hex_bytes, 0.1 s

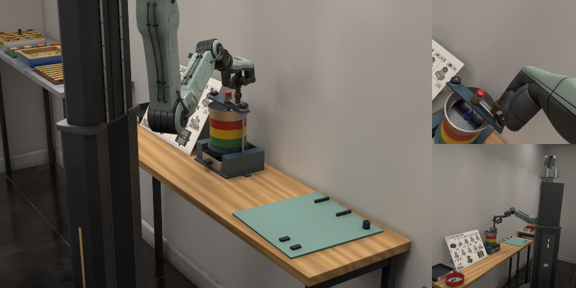R 76 664 2335, 13 94 32, 66 -33 67, 0, tips 27 52 97, 23 57 149, 8 52 90, -13 49 80. Base. Camera 966, 0 35 94, 100 0 0

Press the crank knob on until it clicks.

7F57FA820800800800FFF800800800800800800800800800800800800800800800
